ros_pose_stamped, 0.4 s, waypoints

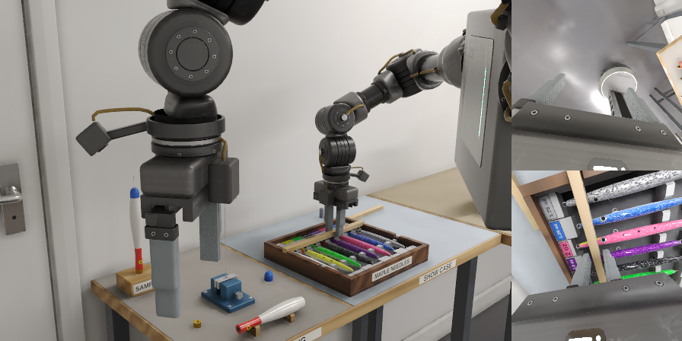R 370 -490 52, 0 0 -100, -81 59 0, 24. L 436 410 338, 0 0 -100, 0 -100 0, 110. Camera 265 880 571, 21 -94 -26, -98 -22 0
right_pose: {position: {x: 0.3703, y: -0.4902, z: 0.0524}, orientation: {x: -0.452, y: 0.892, z: -0.002, w: 0.001}}
right_gripper: {position: 0.0237}
left_pose: {position: {x: 0.4359, y: 0.4104, z: 0.3375}, orientation: {x: 1.000, y: 0.000, z: 0.000, w: 0.000}}
left_gripper: {position: 0.1100}

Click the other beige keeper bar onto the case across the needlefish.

right_pose: {position: {x: 0.3666, y: -0.5075, z: 0.0838}, orientation: {x: -0.453, y: 0.891, z: -0.002, w: 0.001}}
left_pose: {position: {x: 0.4361, y: 0.4102, z: 0.3373}, orientation: {x: 1.000, y: 0.001, z: 0.000, w: 0.000}}
